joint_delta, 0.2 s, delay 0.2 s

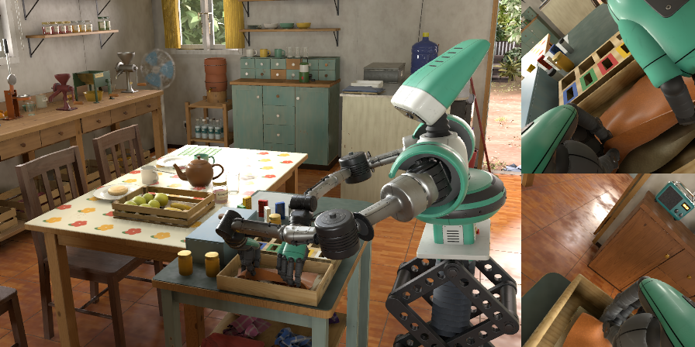R joints 79 -8 -90 73 80 -51 -14, 378 268 845, 1 0 -100, -4 100 0, 0, tips 14 54 119, 19 60 126, 4 60 123, -13 56 121, -28 58 109. L joints 71 56 -71 75 114 -73 -79, 524 269 842, -1 -1 -100, -2 100 -1, 0, tips 20 -48 119, 21 -61 125, 5 -45 125, -13 -48 122, -28 -85 110. Torso joints 241. Base. Camera -79 1595 1594, 38 -88 -29, -92 -39 -2

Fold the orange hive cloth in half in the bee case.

R500493501495500499502515t501476506i502501499m500502503r500506500l500506500 L502499502499500498501514t494517505i500499500m499483500r500485500l501520499 B500500500
